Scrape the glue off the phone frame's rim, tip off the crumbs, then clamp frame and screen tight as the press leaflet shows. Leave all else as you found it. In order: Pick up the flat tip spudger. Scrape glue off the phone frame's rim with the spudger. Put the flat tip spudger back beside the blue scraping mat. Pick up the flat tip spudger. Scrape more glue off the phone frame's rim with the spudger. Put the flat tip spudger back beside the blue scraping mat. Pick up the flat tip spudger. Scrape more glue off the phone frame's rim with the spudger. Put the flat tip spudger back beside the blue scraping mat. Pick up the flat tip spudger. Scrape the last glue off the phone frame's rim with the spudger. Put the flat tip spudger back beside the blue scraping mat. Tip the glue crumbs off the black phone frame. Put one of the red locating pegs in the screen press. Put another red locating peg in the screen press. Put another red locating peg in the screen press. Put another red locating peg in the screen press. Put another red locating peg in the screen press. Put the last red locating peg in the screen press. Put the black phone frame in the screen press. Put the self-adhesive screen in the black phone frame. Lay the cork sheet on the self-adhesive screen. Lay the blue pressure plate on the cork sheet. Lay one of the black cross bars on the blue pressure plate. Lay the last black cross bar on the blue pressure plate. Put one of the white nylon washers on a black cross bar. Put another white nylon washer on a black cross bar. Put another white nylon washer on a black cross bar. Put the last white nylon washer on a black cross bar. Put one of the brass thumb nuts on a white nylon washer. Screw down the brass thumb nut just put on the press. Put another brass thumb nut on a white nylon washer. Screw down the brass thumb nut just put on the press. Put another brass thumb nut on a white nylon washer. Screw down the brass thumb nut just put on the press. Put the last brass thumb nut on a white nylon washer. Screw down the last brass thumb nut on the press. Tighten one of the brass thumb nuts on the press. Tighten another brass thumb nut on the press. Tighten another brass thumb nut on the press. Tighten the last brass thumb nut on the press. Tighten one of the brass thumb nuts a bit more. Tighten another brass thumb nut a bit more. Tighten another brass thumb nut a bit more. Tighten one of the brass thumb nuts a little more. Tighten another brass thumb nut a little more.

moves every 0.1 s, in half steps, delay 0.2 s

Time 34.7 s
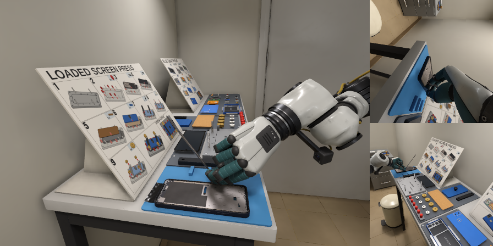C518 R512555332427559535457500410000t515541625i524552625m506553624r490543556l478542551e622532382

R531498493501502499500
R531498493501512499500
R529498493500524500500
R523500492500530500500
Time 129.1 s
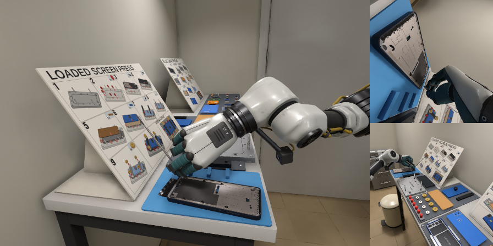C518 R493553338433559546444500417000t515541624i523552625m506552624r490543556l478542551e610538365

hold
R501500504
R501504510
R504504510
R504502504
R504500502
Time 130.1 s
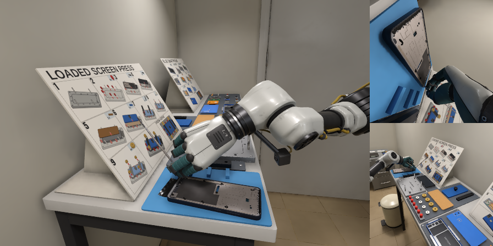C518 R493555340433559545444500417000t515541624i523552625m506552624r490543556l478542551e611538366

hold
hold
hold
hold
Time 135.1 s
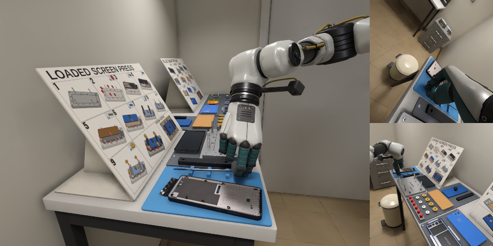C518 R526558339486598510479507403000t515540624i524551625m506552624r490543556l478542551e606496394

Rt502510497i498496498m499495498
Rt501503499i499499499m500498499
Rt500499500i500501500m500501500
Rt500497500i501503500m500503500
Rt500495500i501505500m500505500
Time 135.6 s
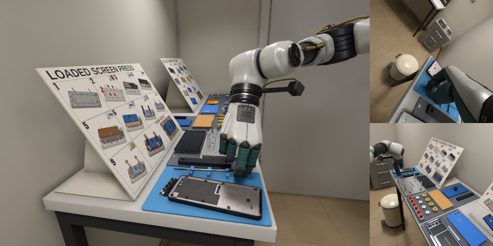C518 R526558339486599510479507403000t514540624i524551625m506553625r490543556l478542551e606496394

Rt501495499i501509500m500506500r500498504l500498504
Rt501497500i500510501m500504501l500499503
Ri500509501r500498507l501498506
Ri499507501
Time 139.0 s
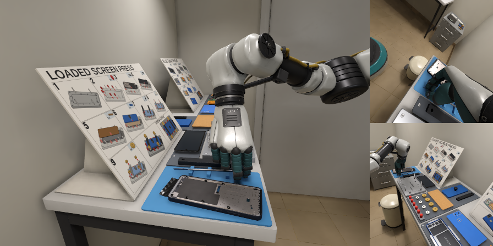C518 R526558339509598519484520403001t515539624i524554626m506555625r490541566l478539559e598518374

Rt500503499m500500499r500500499l501500499
Rr500500498l501500498
Rm500498500r500500497
Ri499498500l500500498
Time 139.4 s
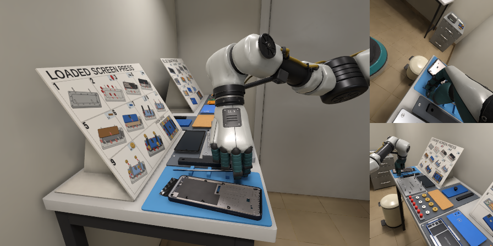C518 R526558339509598519484521403000t515539624i524552625m506554625r490541565l479539559e598518374

hold
hold
hold
Rt501507497i499497498m500497498
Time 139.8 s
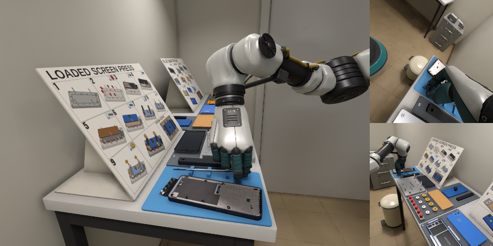C518 R526558339509598519484521404000t515539625i524552626m506553626r490541563l479539557e598518374

Rt502513495i499494497m499494497r500501498l500501498
Rt502517493i498492497m499493496r500500497
Rt502516494m499493496r500500497l501501498
Rr500500497l501501498
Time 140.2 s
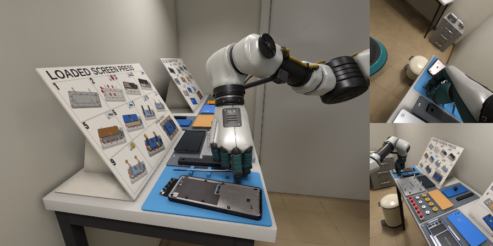C518 R526558339509598519484521403000t515541624i524552625m506553625r490541562l478540556e598518374

Rl500501498
Rr500501497l500500498
R503490500l500500498
R503478500
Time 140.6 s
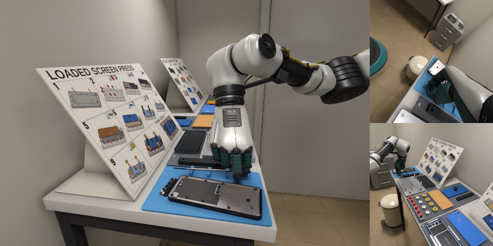C518 R526558339509598519484521403000t515541624i523552626m506553625r490541558l479541553e598518374

R497472500501502507500r499501499l500501499
R485476498503506519500
R476482498506508527500
R473484497506510530500
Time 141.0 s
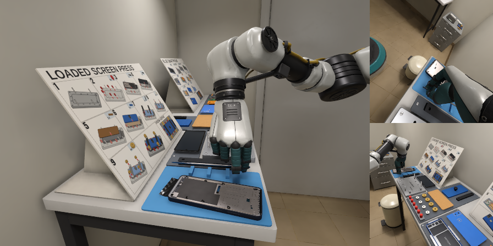C518 R525555339506598520482521404000t515541624i523552626m506553625r490542556l478542551e598517375

R473484497507510531500
R473486497507508531500
R473488497506508533500
R473490497506510533500
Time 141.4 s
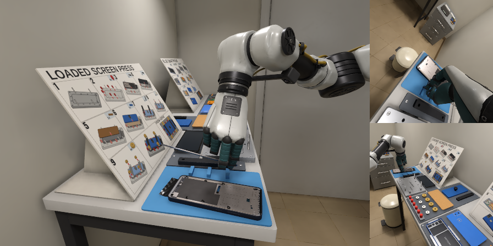C518 R518552339487596525471520406000t515541624i523552626m506553625r490542556l478542551e601516379

R473490497506510530500
R473492495506508530500
R472494496507508531500
R472498496507510531500t501515495r500501499
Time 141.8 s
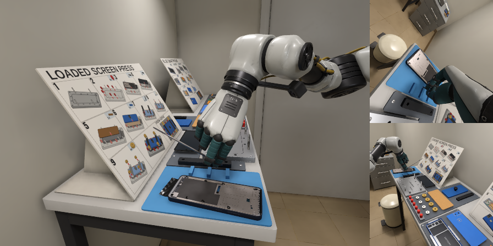C518 R511550339468590530461517410000t515541624i523552626m506553625r490542556l478542551e604517381

R472500496506510530500
R472502496506508533500
R473502497506508533500
R473504497507510531500
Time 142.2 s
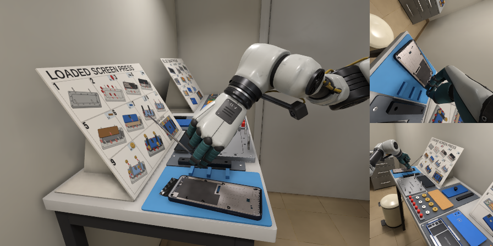C518 R504550338452579537452511413000t515541624i523552626m506553625r490543556l478542551e606524378

R473504497507510531500
R472504496507510531500
R478504496506506524500
R490504498504504513500
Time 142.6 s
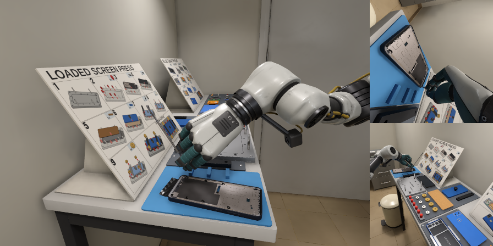C518 R497551338438565544444503417000t515541624i523552626m506553625r490543556l478542551e609533371

R500504500
hold
R503500500
hold
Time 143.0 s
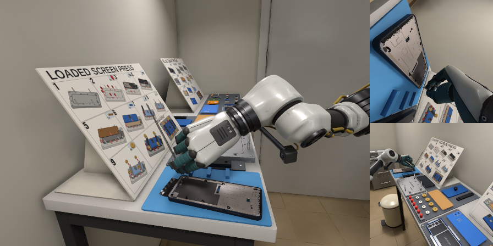C518 R494553338434559547442500419000t515541624i523552626m506553625r490543556l478542551e611538365

hold
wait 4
R503498500500498500500
R503500503
R504500504
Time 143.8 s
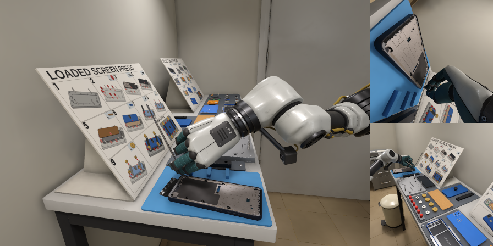C518 R494553338434559547442500418000t515541624i523552626m506553625r490543556l478542551e611538365

R504500504
hold
R503498503
R503500503
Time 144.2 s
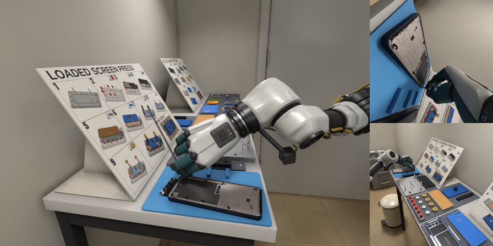C518 R495554339434559546443500418000t515541624i523552626m506553625r490543556l478542551e612538367

R504504502
R504502502
hold
hold
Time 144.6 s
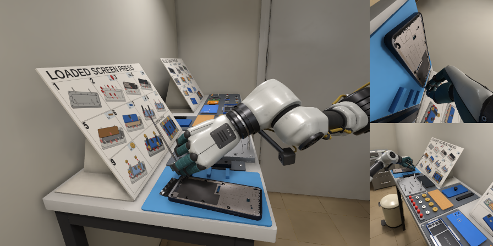C518 R495555339434559546443500418000t514541624i523552626m506553625r490543556l478542551e612538367

hold
hold
Rt502515494i498491496m500494497
hold
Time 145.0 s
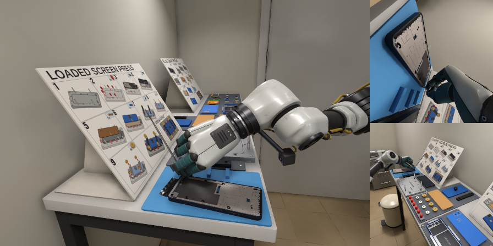C518 R495555339434559546443500418000t514541624i523552626m506553625r490543556l478542551e612538367

hold
hold
R504500502
R506500500
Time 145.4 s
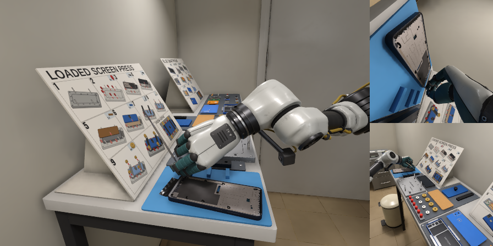C518 R495555340434559546443500418000t514542624i523552625m506553625r490543556l478542551e612538367

R507500499
R508500500
R508500500
R508498500500500500500
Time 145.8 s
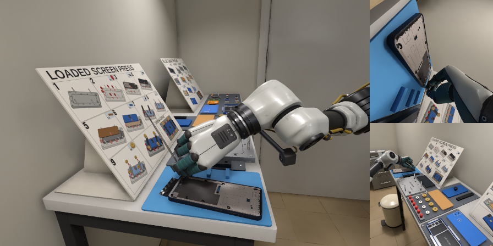C518 R495555339434559546443500418000t514542624i523552626m506553625r490543556l478542551e612538367

R511500498
R511500498
R510500496
hold
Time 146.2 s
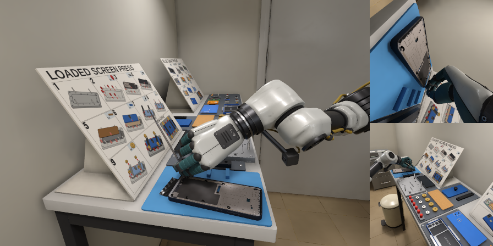C518 R497555339433559546443500418000t514542624i523553626m506553625r490543556l478542551e613538368

hold
R506500500
hold
hold
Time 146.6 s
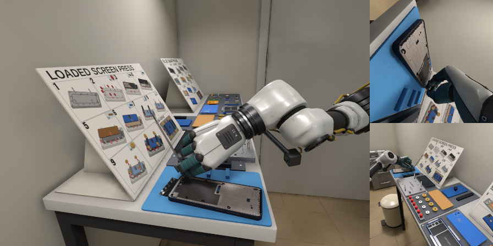C518 R497555339433559546443500418000t514542624i523553626m506553625r490543556l478542551e613538368

hold
hold
Rt503514494
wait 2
R503492497
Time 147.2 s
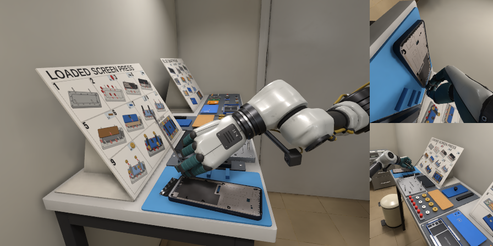C518 R497555339433559546443500418000t514542624i523553626m506553625r490543556l478542551e614538369

R503486494500502500500
R510484491500514500500
R516484488500528500500
R523484484500534500500
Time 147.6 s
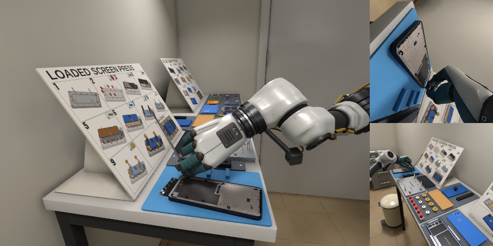C518 R498554338434559547442500419000t515541624i523552625m506553625r490543556l478542551e613538368

R526486484501536501500
R530488486501536501500
R532488484500536500500
R536488483500536500500
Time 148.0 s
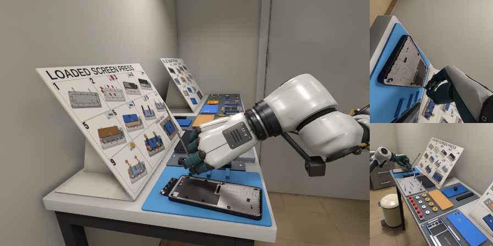C518 R502551336448559561424500435000t515541624i523552625m506553625r490543556l478542551e613544357

R538490482500536500500
R538492482500536500500
R538494482501536499500
R539496483503536500500
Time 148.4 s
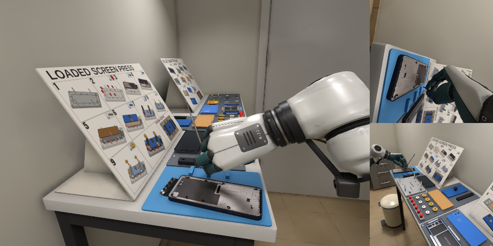C518 R510550333465559573410500457000t515541624i523552625m506553625r490543556l478542551e614549342

R539496483501536501500
R537498485500536500500
R535498484500536500500
R535500484500536500500
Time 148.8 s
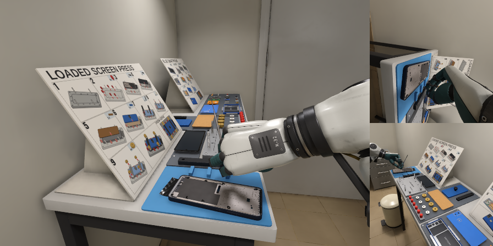C518 R519550330485559579402499482000t515541624i523552625m506553625r490543556l478542551e615550328

R533500486500534500500
R529502487500534500500
R527504488501536499500
R523504490501536499500
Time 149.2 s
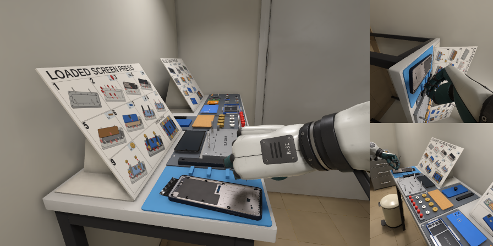C518 R526551327505559580400500507000t515541624i523552625m506553625r490543556l478542551e614549319

R520502492500534500500
R513502496500522500500
R506502497
hold
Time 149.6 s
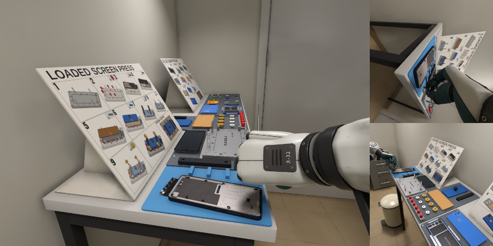C518 R531552325525559577405500531000t515541624i523552625m506553625r490543556l478542551e610546312

R503498500
hold
hold
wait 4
R503500503
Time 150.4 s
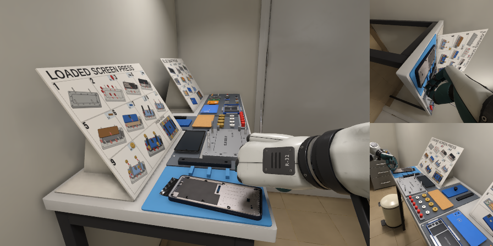C518 R531553325526559577405500532000t515541624i523552625m506553625r490543556l478542551e610545312

R504504504500502500500
R504504504
R504502502
R504502502
R503504500
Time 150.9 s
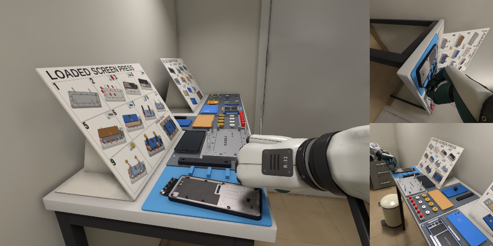C518 R531554326527559576406500533000t515541624i523552625m506553625r490543556l478542551e610545313

R503502500i499492497m499493497
hold
hold
hold
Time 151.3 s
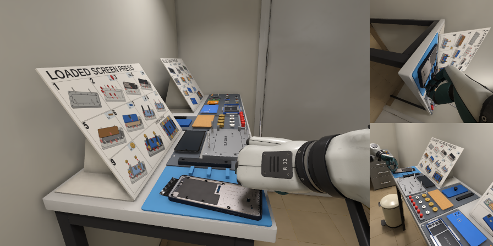C518 R531555326527559576406500533000t515541624i523552625m506553625r490543556l478542551e610546313

hold
hold
R506498497
hold
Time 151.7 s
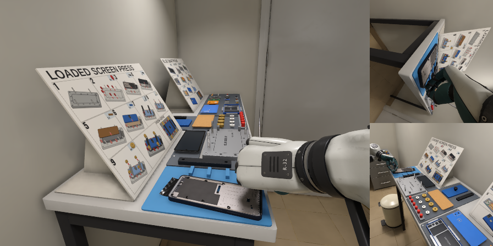C518 R531555326527559576406500533000t514541624i524552625m505553625r490543556l478542551e610546313

R506500497
R506500497t504514495m500492496
R506500495
hold
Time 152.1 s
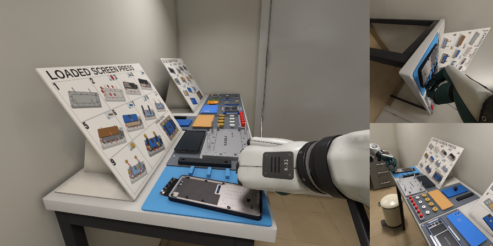C518 R532555326527559576406500533000t514541624i524552626m505553625r490543556l478542551e611546313

R503498494
R503498494
R502500493
R500500492
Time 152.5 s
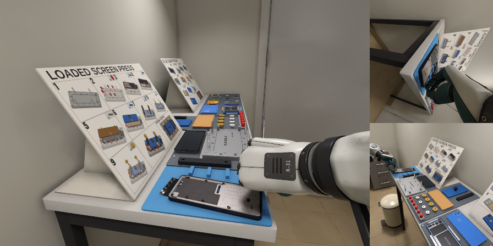C518 R532555325527559576406500533000t515541624i524552626m506553625r490543556l478542551e611546312

R500500489
R500500489
R499500487
R498498486
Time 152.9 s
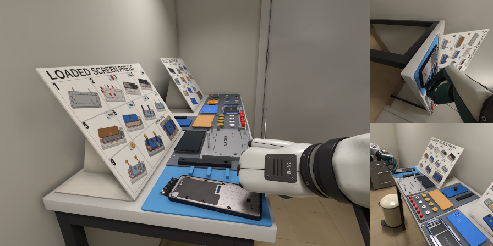C518 R532555324527559576406500533000t515541624i524552626m506552625r490543556l478542551e611545311

R498498486
R498500486
hold
hold
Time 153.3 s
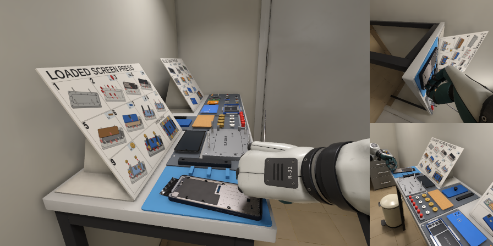C518 R531555321527559576406500533000t515541624i524552626m506552625r490543556l478542551e610544309

hold
hold
hold
hold
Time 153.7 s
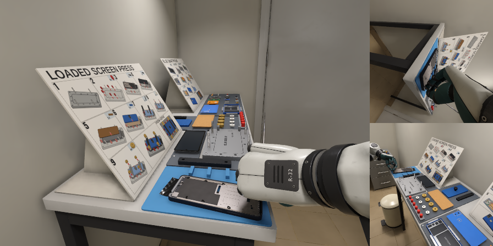C518 R530555321527559576406500533000t515541624i524552626m506553625r490543556l478542551e609544308

hold
R502498496
R502498493500502500500i497491496m500492495
R502498490
R502500490
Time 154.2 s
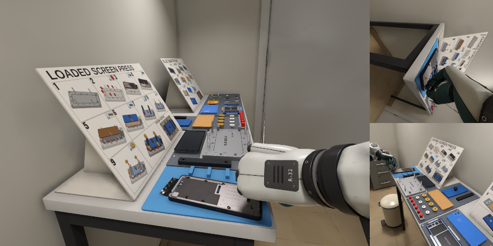C518 R530555321527559576406500533000t515541624i524552626m506553625r490543556l478542551e609544308

R499500487
R498500486
R498498483
R498498483
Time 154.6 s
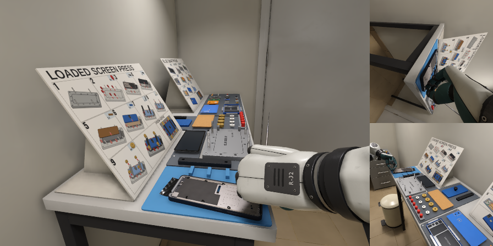C518 R530555319527559576406500534000t515541624i524552625m507552625r490543556l478542551e609543307

R498498483
R496500484
R496500484
R498498483
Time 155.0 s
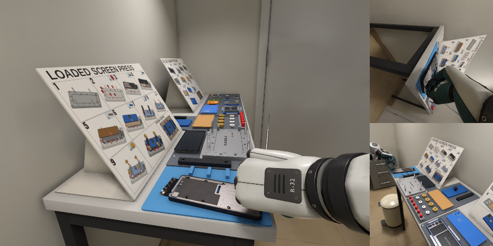C518 R529555316528559576406500534000t515541624i524552625m507552624r490543556l478542551e608541304

R499498487
R499498490t505515495m499493497
R499498490
R500498489
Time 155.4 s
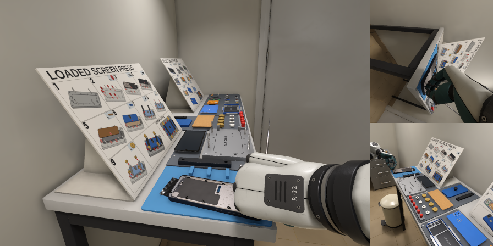C518 R527555313528559576406500534000t515541624i524552625m507552624r490543556l478542551e607539302

R500498492
R499498493
R499500493
R499498493
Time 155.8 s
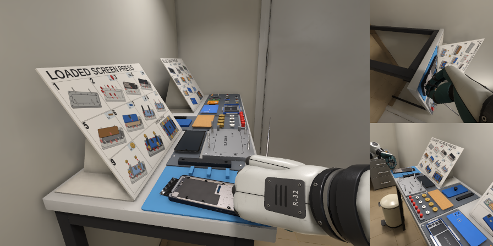C518 R527555311528559576406500534000t516541624i524552625m506552625r490543556l478542551e606538301

R499490499
R499482501
R497478503500496500500
R499476501500492500500
